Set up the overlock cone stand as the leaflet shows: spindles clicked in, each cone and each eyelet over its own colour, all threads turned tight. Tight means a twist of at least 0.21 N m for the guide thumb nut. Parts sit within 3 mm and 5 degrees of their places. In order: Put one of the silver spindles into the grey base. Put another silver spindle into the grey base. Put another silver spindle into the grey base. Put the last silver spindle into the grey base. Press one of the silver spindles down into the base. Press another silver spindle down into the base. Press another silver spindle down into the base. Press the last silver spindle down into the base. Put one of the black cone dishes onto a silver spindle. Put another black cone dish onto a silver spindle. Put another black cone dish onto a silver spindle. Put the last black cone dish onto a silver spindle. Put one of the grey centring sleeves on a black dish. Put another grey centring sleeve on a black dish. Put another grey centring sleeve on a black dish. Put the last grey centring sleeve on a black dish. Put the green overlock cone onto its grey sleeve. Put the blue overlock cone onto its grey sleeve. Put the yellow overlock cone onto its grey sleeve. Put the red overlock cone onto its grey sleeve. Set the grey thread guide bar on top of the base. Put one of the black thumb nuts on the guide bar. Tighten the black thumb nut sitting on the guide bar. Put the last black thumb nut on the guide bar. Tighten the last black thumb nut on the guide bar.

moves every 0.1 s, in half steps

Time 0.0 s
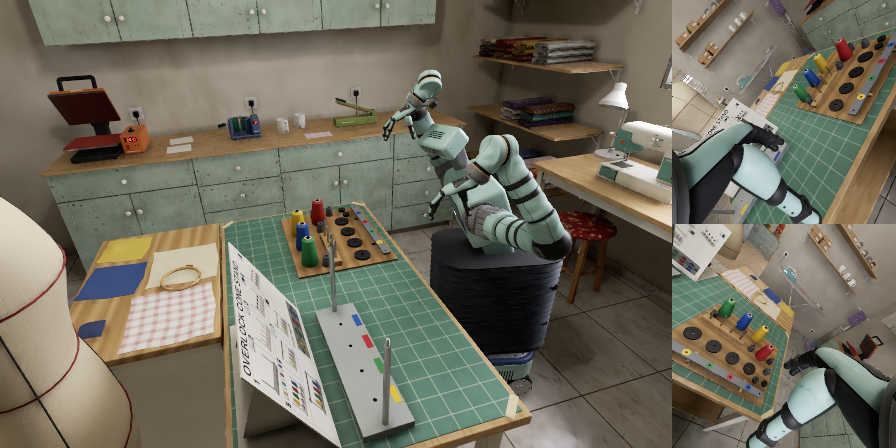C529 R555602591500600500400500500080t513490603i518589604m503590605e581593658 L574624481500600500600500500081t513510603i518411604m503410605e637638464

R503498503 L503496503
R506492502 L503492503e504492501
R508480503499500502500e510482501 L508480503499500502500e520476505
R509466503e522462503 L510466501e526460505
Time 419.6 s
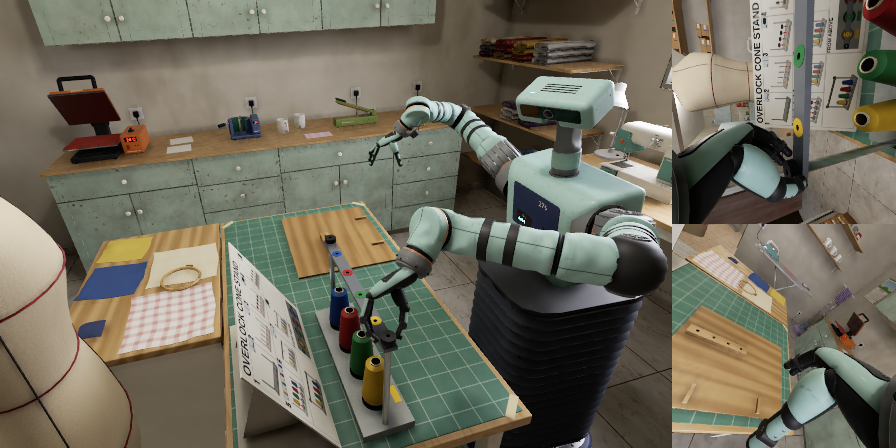C529 R540617566500600500403500524080t513490603i518589604m503590605e614592612 L519623372502576435600500503030t517480604i520437606m503438607e607588368

L503496499500492500500t497502501m501500499
L500496500500478500500t496502501m501500499
L497498501502470501500m501501500
L497498501500468500500t498501500
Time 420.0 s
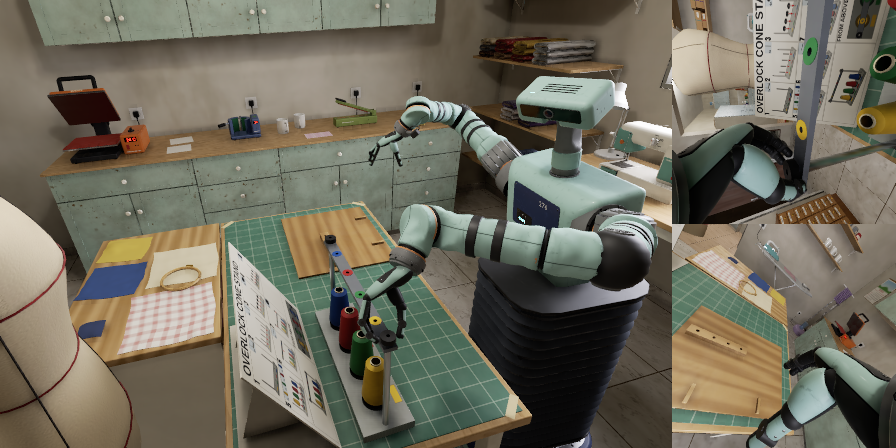C529 R540617566500600501403500524080t513490603i518589604m503590605e614592612 L519623372511577437598500517031t514482605i520438606m505438605e604587371

L498498499500466500500t499501500
L499496497499466502500
L499496497499466502500
L499496497500468500500
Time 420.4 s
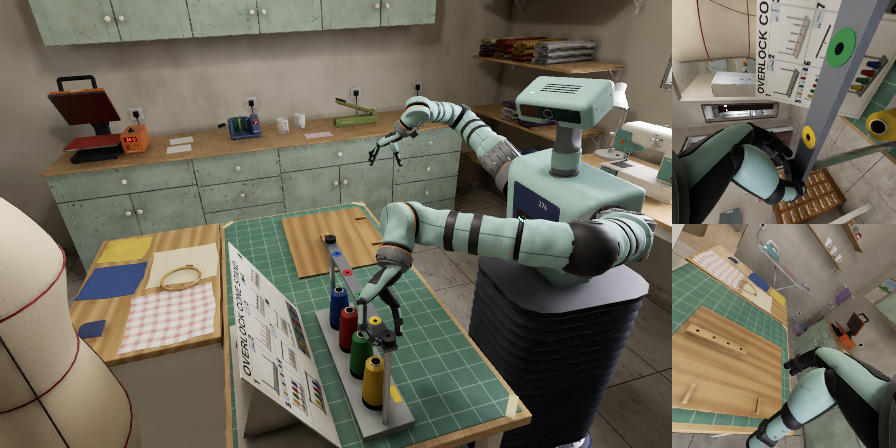C529 R540617566500600500403500524080t513490603i518589604m503590605e614592612 L518623372529577443589500545032t513483605i520438606m505438606e597586378

L499498497500468500500
L498498499500466500500
L500498500500474500500
L503496499
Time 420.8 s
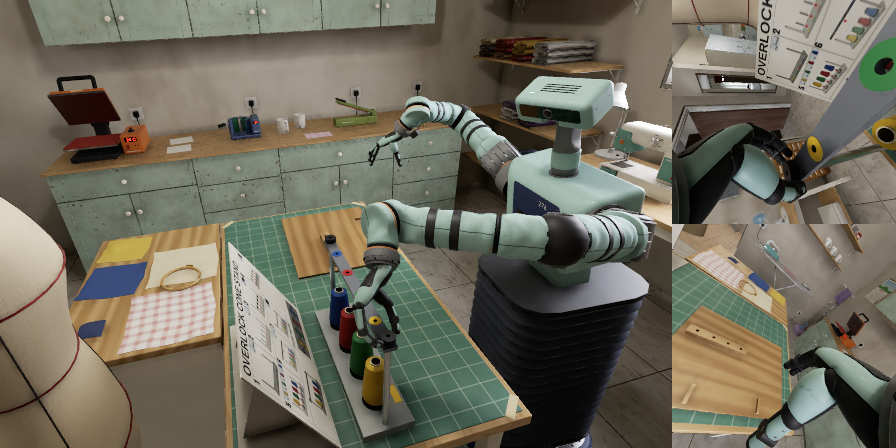C529 R540617566500600500403500524080t513490603i518589604m503590605e614592612 L518623372540577450578500563032t513483605i520438606m505438606e590587386

hold
hold
hold
Lt500497500i500504500m500504500
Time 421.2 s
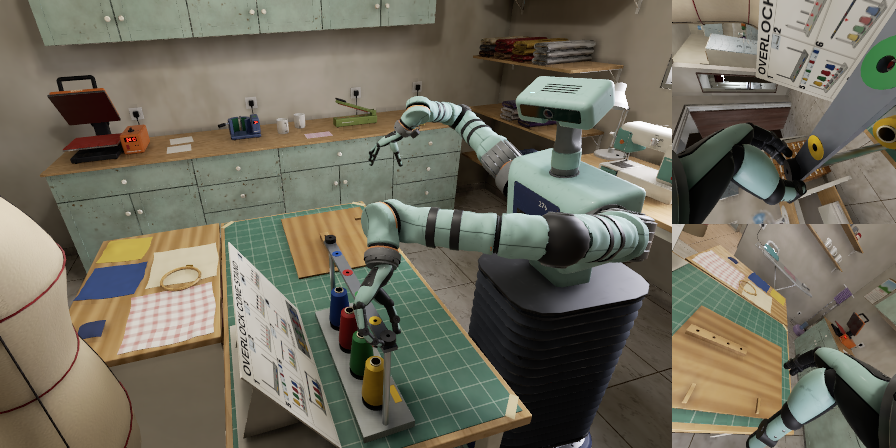C529 R540617566500600500403500524080t513490603i518589604m503590605e614592612 L518623372540577450578500563032t513483605i520438606m505439606e590587386

Lt500495500i500506500m500506500
Lt500495500i500506500m500506500
Lt500495500i500506500m500501500
Lt500496499i500503499m500504498
Lt501485495i499508497m500509496
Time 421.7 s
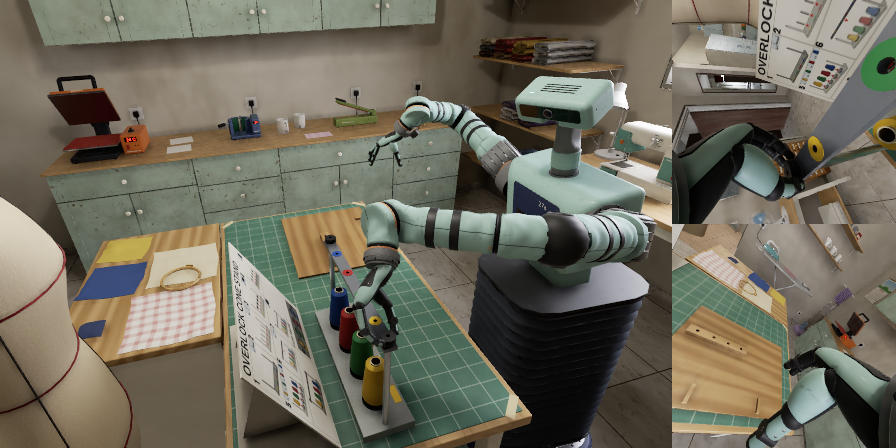C529 R540617566500600500403500524080t513490603i518589604m503590605e614592612 L518623372540577450578500563023t513479605i520444606m505442606e590587386

L504498500500502500500t502475490i498513495m500514494
L504498500500514500500t503473489i498514495m500515494
L506498501500526500500t503473489i498514495m499515494e522494473
L508496502500532500500t503473489
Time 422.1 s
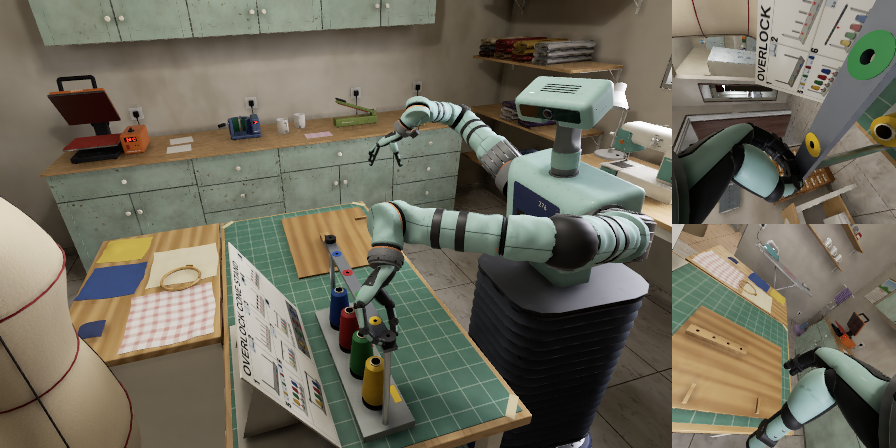C529 R540617566500600500403500524080t513490603i518589604m503590605e614592612 L518623372536577447582500557020t513477604i520445605m506444605e593586383

L506496501500534500500t502477491i498513496m499514494
L506496501500534500500t500484495i499510498m500511496
L506498501500534500500
L506498501500534500500t498483495i499511497m500512495
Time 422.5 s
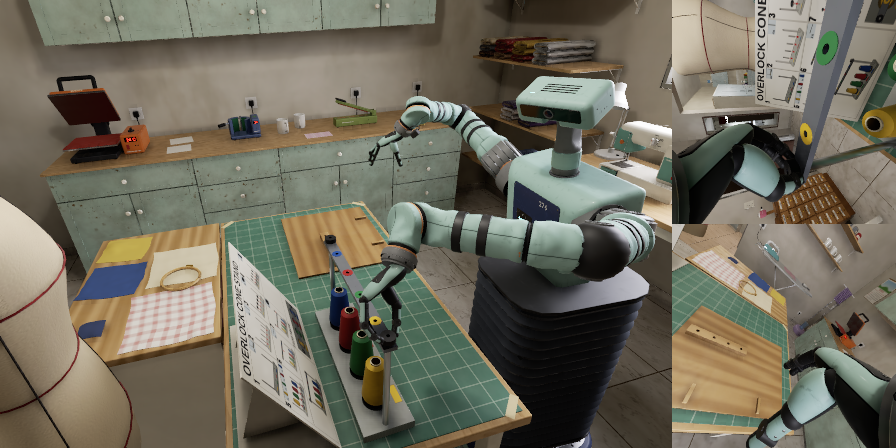C529 R540617566500600500403500524080t513490603i518589604m503590605e614592612 L518623372521577439594500534018t516475603i520445605m504444606e600586375

L507498499500532500500t497482494
L505498498500520500500m500513494
Lt495485495m501512494
hold
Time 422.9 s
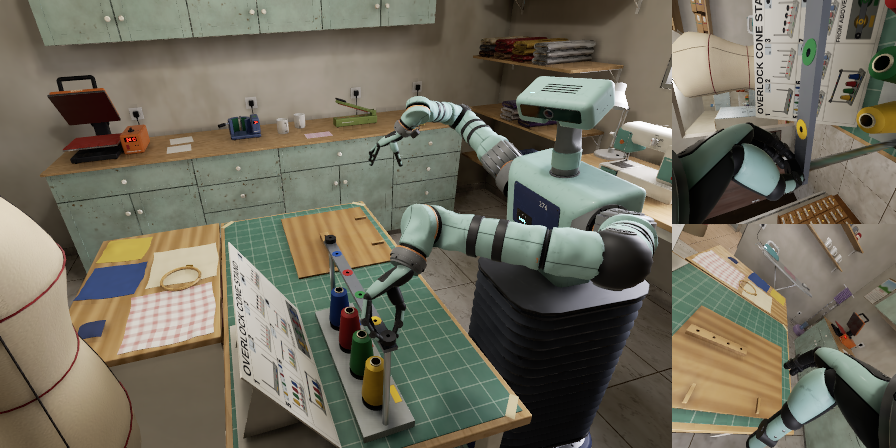C529 R540617566500600500403500524080t513490603i518589604m503590605e614592612 L519623372510576436599500516017t517474603i520445606m504444606e604587371

Lt494486496m501512495
Lt493486496
hold
Li499510497m500511495
Lt492487496
Lt495491497i499507498m500508496
Lt498497499i500502499m500503499
Lt500501500i500499500m500499500
Lt500501500i500499500m500499500
Lt500502500i500498500m500498499
Lt499503500i500497500m500498499
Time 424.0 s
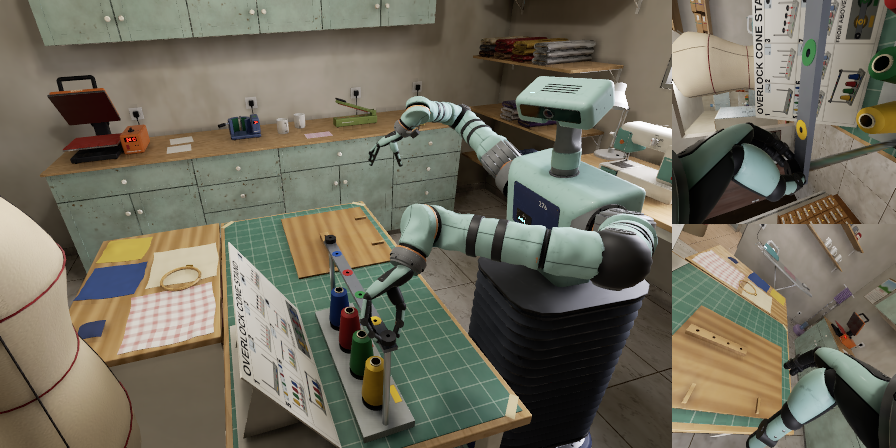C529 R540617566500600500403500524080t513490603i518589604m503590605e614592612 L519623373510576436599500516022t518476604i520443606m505441606e604587371

Lt499506501i500493500m500494500
Lt497507501i500493500m500496500
Lt497505501i500496500
Lt497503500
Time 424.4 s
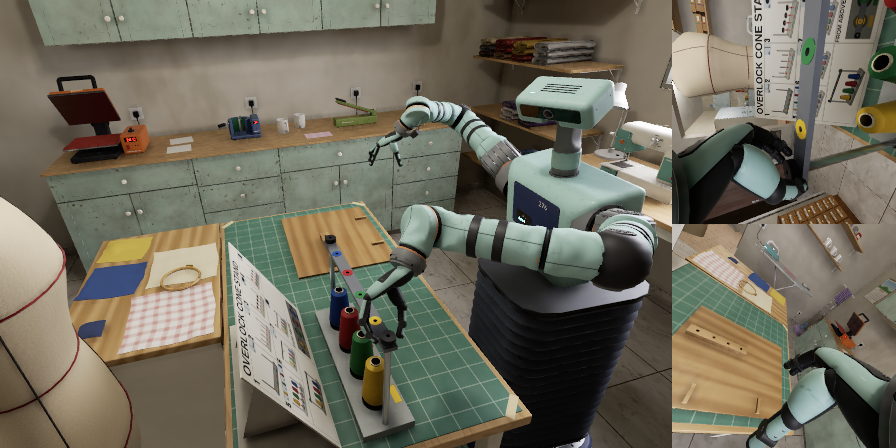C529 R540617566500600500403500524080t513490603i518589604m503590605e614592612 L519623372510576436599500516033t516482604i520437606m505437606e604587371

Lt498501500i500501500m501501499
hold
hold
L501498498500486500500t499500500
L499498497502472501500
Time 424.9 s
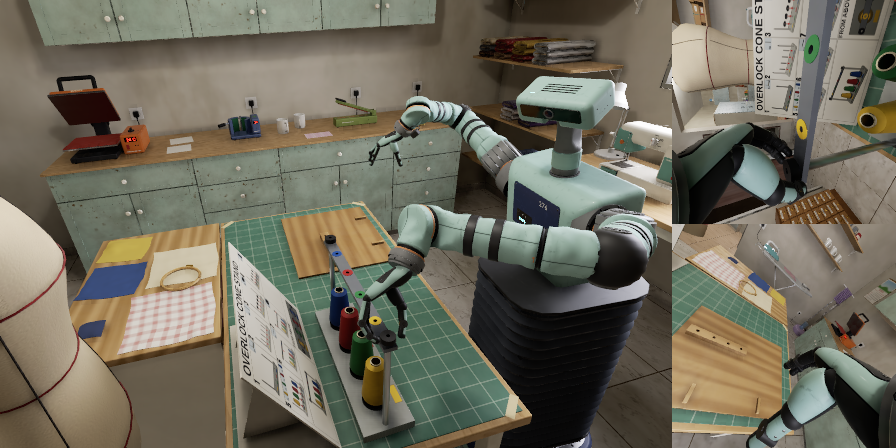C529 R540617566500600500403500524080t513490603i518589604m503590605e614592612 L519623372513576437598500520034t513484605i520437606m506438605e603587372

L498498499500468500500
L498496499500466500500
L498496499499466502500
L501498498500468500500
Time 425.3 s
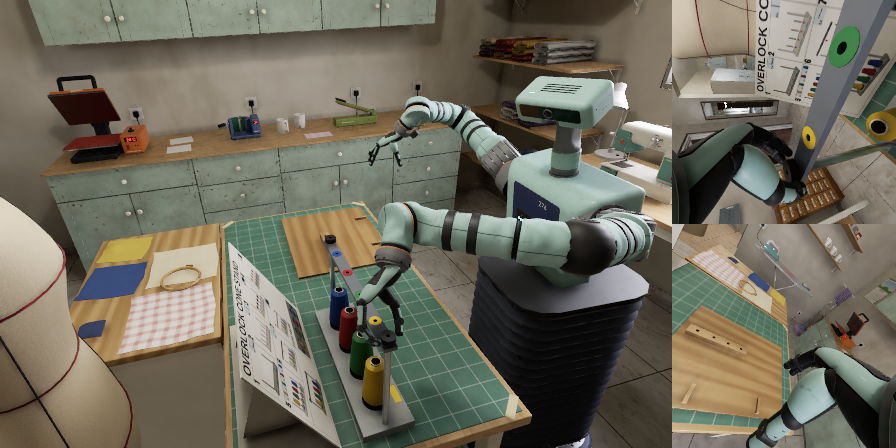C529 R540617566500600500403500524080t513490603i518589604m503590605e614592612 L518623372528577443590500544034t513484604i520437606m506438605e596586379

L501496498500468500500
L499496497500468500500
L501498498499480502500
L503498499
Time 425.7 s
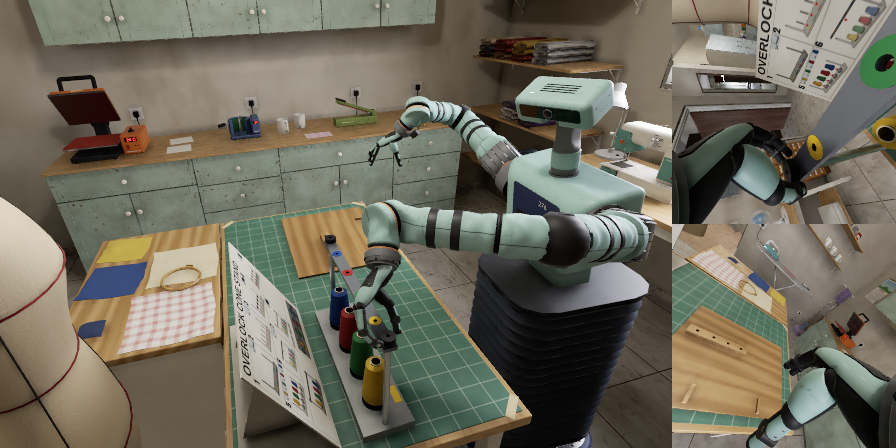C529 R540617566500600500403500524080t513490603i518589604m503590605e614592612 L518623372540577450578500563034t513484604i520437606m506438605e591587386

hold
hold
Lt500495500i500506500m500505500
hold
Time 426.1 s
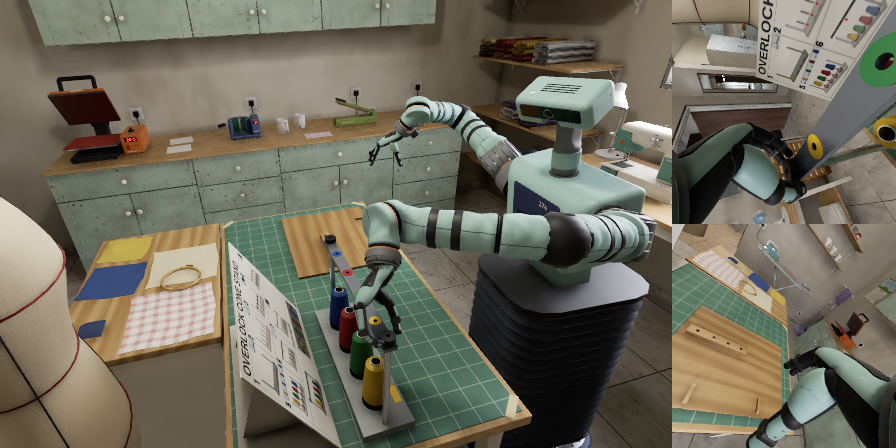C529 R540617566500600500403500524080t513490603i518589604m503590605e614592612 L518623372540577450578501562029t513482605i520440606m506440605e591587386

Lt500495500i500506500m500505500
Lt500496500i500506500m499500500
Lt500496500i500501500m500499500
Lt500495499i499504499m500503499
Lt501484495i498509497m500509497
Lt503474490i498515495m499514495
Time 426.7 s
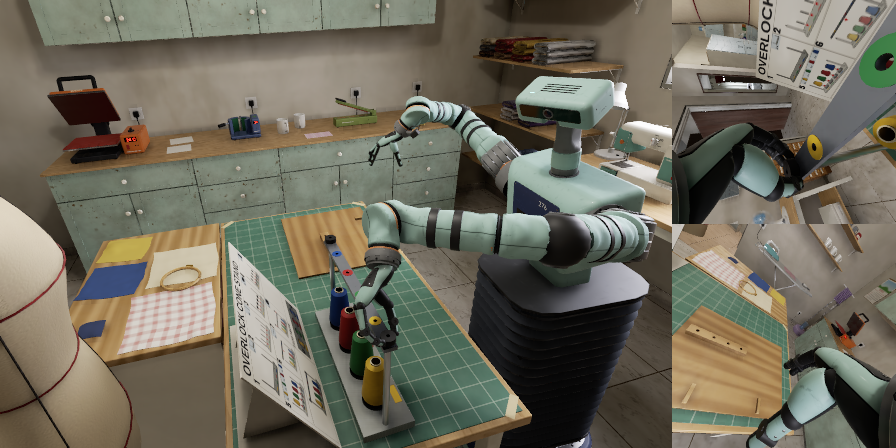C529 R540617566500600500403500524080t513490603i518589604m503590605e614592612 L518623372540577450578501562022t513477604i520443606m506442605e591587386

L504496500500508500500t503473489i498516495m499514495
L504496500500522500500t503473489i498517495m499514495
L506496501500530500500
L508496502500532500500i498516494
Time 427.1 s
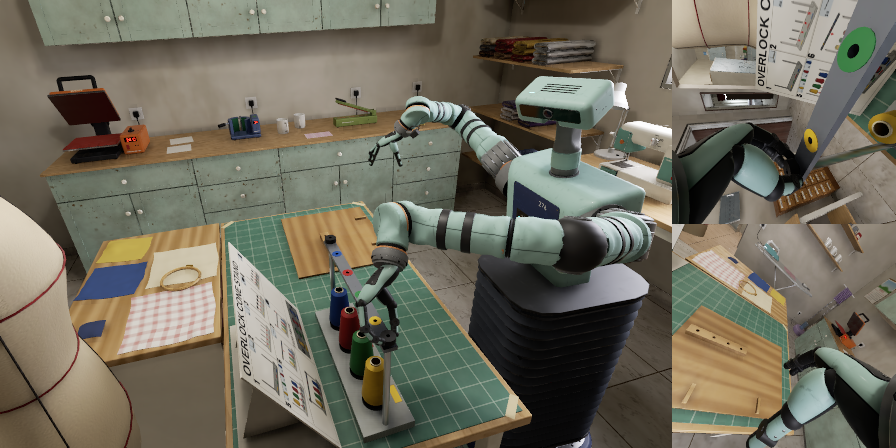C529 R540617566500600500403500524080t513490603i518589604m503590605e614592612 L518623372530577443588501548019t514476604i520444606m505443605e594586381

L507498499500534500500t501477491i498515495m500512495
L507498499500534500500t500482494i498513496m500510496
L506498501500534500500e528500470
L507498499500534500500t497483495
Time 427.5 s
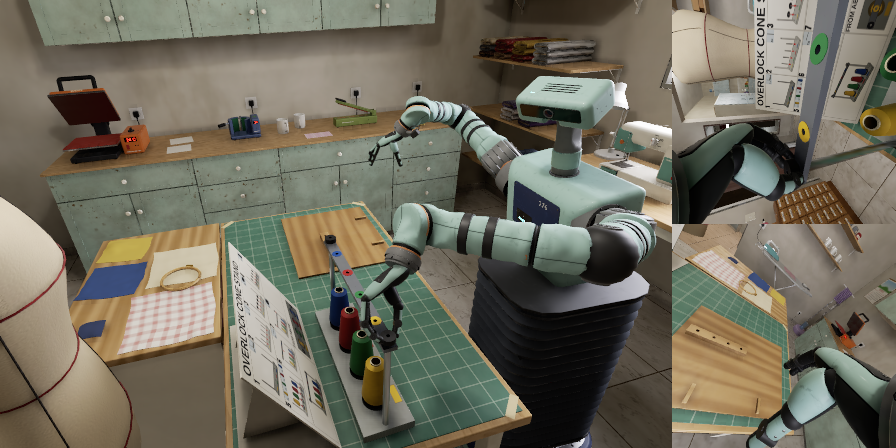C529 R540617566500600500403500524080t513490603i518589604m503590605e614591612 L519623372515576437597501524018t516475604i519444606m504443606e601586374

L505498498500526500500t497484495i499512496
hold
Lt495486495
hold
Lt494486495
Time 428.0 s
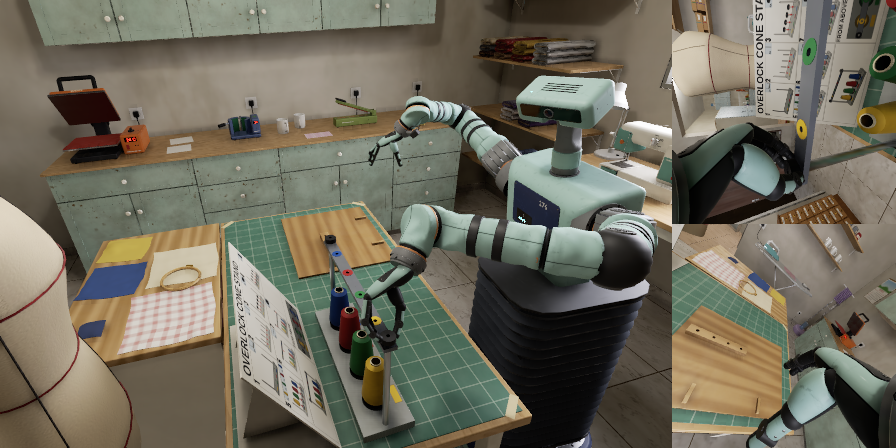C529 R540617566500600500403500524080t513490603i518589604m503590605e614591612 L519623372510576436599500516018t517474603i520445606m504443606e604587371

L504498498500502500500t494484494m501511495
Lt493483494i499512496
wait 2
L505500498500518500500
L507500499500532500500
L505500498500524500500t491483494
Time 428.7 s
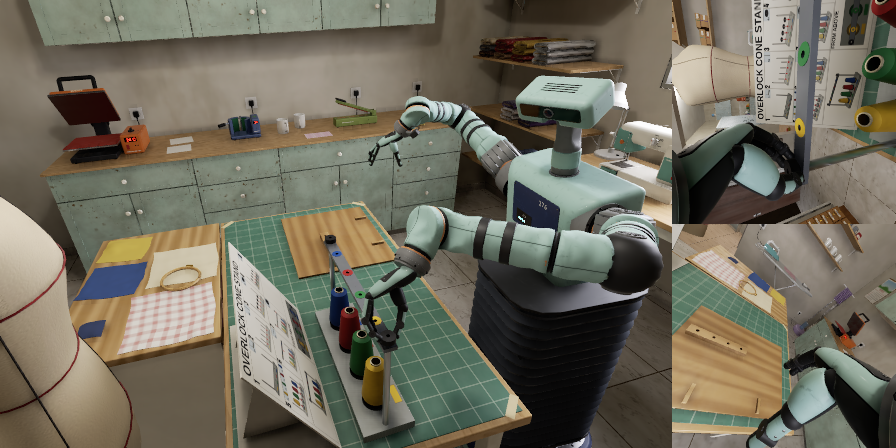C529 R540617566500600500403500524080t513490603i518589604m503590605e614591612 L519623372503576436600501505018t517474603i520444606m505443606e607587368

hold
L503500499t490483494i498515495m500513494
hold
Lt489483493
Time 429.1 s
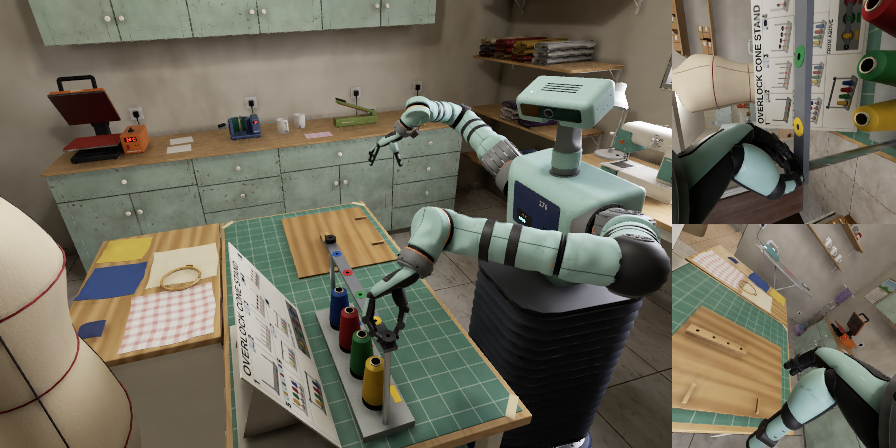C529 R540617566500600500403500524080t513490603i518589604m503590605e614591612 L519623372501576436600500502018t517474603i520444606m505443606e608588367

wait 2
Lt495491498i500508498m500507497
Lt500500501i501500500m500501500
Lt500501500i500499500m500499500
Lt499502500i500498500m500498500
Lt499502500i499497500m500498499
Lt499503500i500497500m500498499
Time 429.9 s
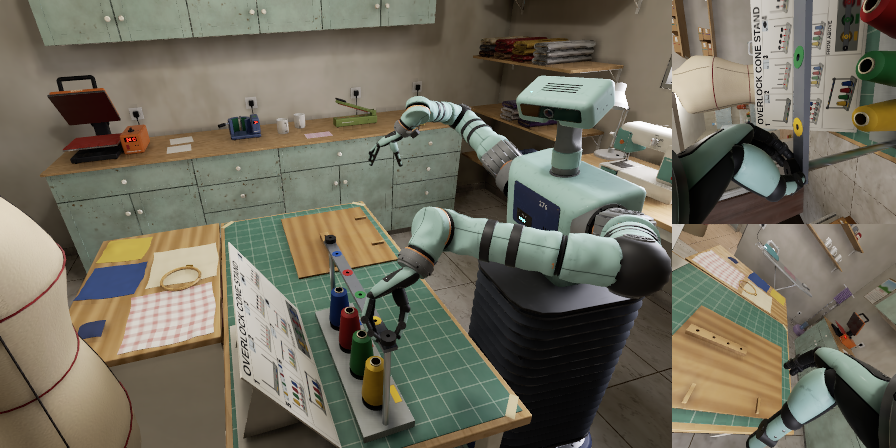C529 R540617566500600500403500524080t513490603i518589604m503590605e614591612 L519623372501576436600500501023t518476603i519441606m504440606e608588367

Lt497507501i500493500m501495499
Lt495509501m501497500
Lt496506501m501498500
Li501500500
